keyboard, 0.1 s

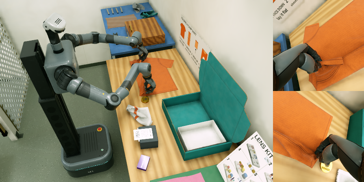R 3 1170 1241, -47 88 -1, 88 47 0, 0, tips 16 47 120, 24 53 124, 6 56 124, -13 50 121. L -32 1142 1593, -37 92 -10, -89 -39 -25, 0, tips 16 -44 121, 24 -56 124, 6 -55 124, -13 -51 121. Base. Camera 1214, -4 69 72, 100 6 0

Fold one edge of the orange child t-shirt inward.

R> d1 L> d2 f1
